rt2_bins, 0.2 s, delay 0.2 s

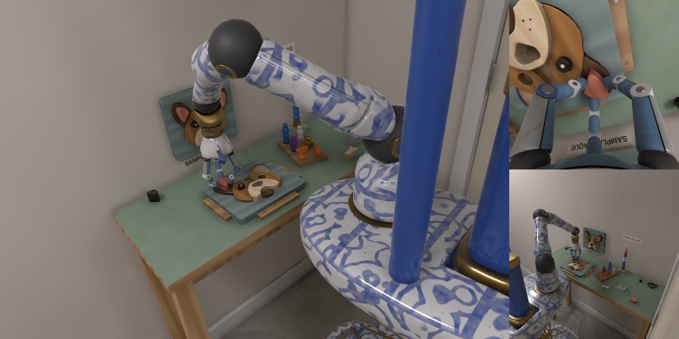R 513 109 52, -1 0 -100, 83 56 -1, 28, tips 0 -21 146, 21 11 146, -18 11 146. Base. Camera -245 599 622, 66 -54 -52, -68 -72 -12

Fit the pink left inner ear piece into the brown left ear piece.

0 128 128 127 128 128 128 231 128 128 128 128 128 128 128 127 128 128 128 128
